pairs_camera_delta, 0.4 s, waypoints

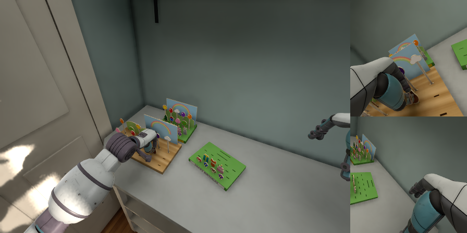R 444 102 462, 0 79 61, 13 -60 79, 119, tips 21 -14 152, 30 130 154, 6 130 155. L -112 159 806, 10 60 79, -32 77 -55, 0, tips 21 -50 152, 25 -68 154, 9 -54 84. Base. Head 7 37. Camera 684, 0 -79 -61

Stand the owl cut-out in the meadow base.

R: position x=+0 y=+0 z=+0 | L: position x=+4 y=-51 z=-39 thumb thumb_x=+1 thumb_y=-9 thumb_z=-3 index index_x=+2 index_y=+10 index_z=-4 middle middle_x=+0 middle_y=-1 middle_z=-4 | base forward=+0 left=+0 turn_left=+0.0 | head pan=-0.2 tilt=+0.1
